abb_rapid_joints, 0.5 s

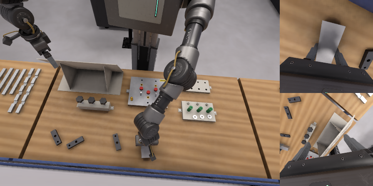R joints 134 49 -133 125 -69 18 -167, 430 -361 333, 0 0 -100, -56 -83 0, 110. L joints 77 -1 -129 34 -55 22 -27, 641 167 17, 0 0 -100, 28 -96 0, 51. Torso joints 880. Base. Camera 790 143 857, -47 -8 -88, -23 97 3
T_ROB_R: MoveAbsJ [134.0,49.3,-132.6,124.5,-69.0,18.4,-167.4], vmax, fine, tool0;
T_ROB_R: g_MoveTo 110.0;
T_ROB_L: MoveAbsJ [76.7,-0.6,-128.7,34.4,-55.2,22.0,-27.2], vmax, fine, tool0;
T_ROB_L: g_MoveTo 51.0;
Set_torso [879.7];
Set_base [0.0,0.0,0.0];

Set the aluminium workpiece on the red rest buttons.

T_ROB_R: MoveAbsJ [134.3,49.5,-132.5,125.0,-69.1,18.3,-167.1], vmax, fine, tool0;
T_ROB_L: MoveAbsJ [80.8,10.0,-114.3,59.6,-63.2,4.8,-5.3], vmax, fine, tool0;
T_ROB_L: g_MoveTo 41.0;
Set_base [0.1,0.0,0.0];
